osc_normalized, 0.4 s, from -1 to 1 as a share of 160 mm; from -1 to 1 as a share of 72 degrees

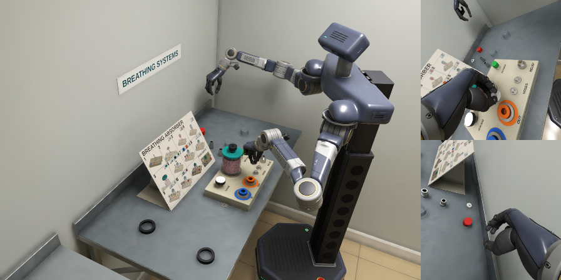R 550 -484 1054, 0 1 -100, 87 50 0, 19, tips 15 30 124, 24 65 126, 7 64 125, -10 40 66, -21 39 60. L 355 54 975, 2 -3 -100, -42 91 -3, 2, tips 16 -38 124, 24 -57 125, 6 -54 125, -11 -43 56, -22 -42 51. Base. Camera 562 1318 1928, 0 -83 -56, -100 -2 3

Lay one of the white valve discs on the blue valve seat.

[0.000, 0.000, 0.000, 0.000, 0.000, 0.000, 0.59, 0.000, 0.000, 0.000, 0.000, 0.000, 0.000, 0.000, 0.000, 0.000, 0.000, 0.000, 0.000, 0.000, 0.000, 0.000, 0.216, 0.516, 0.009, 0.000, 0.000, 0.000, 1.00, -0.007, 0.026, 0.007, 0.000, 0.000, 0.000, -0.004, -0.021, 0.005, 0.000, 0.000, 0.000, 0.000, 0.000, 0.000, 0.000, 0.000, 0.000]
